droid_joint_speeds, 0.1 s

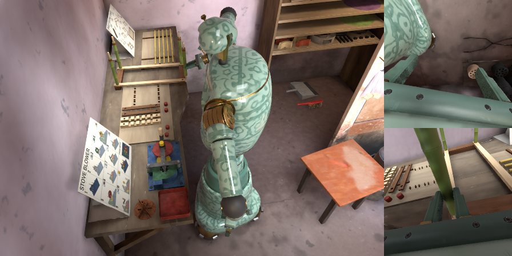R joints 16 102 -88 100 -84 -68 23, 304 -554 939, 92 17 -34, 19 -98 1, 21. L joints -24 62 -67 97 -14 -36 103, -22 361 636, 6 -4 -100, 8 100 -4, 110. Torso joints 376. Base. Camera 29 989 2020, 12 -67 -73, -99 -12 -4

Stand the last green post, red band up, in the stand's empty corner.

[0.05, -0.10, 0.13, -0.04, 0.02, 0.18, -0.07, 1.00, -0.01, 0.00, 0.01, 0.00, -0.02, 0.00, 0.01, 0.00, 0.000, 0.000, 0.000, 0.00]
